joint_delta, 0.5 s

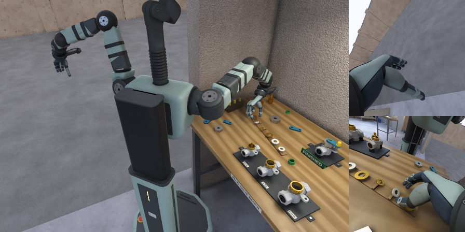R joints 108 16 -7 60 -17 -93 -122, 440 -350 44, -37 -34 -87, -66 75 -2, 34, tips 12 16 104, 20 62 105, 5 63 105, -8 33 55. L joints 167 10 -115 111 -43 -23 -7, 75 630 319, 0 3 -100, -31 -95 -2, 81, tips 13 10 103, 18 -89 104, 3 -89 105, -11 -90 102. Torso joints 717. Base. Camera -659 -465 810, 70 41 -58, 46 -89 -7

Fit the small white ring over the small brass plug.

R492495493500491502491501t500500500i500500500m500499500r500500500 B500500500
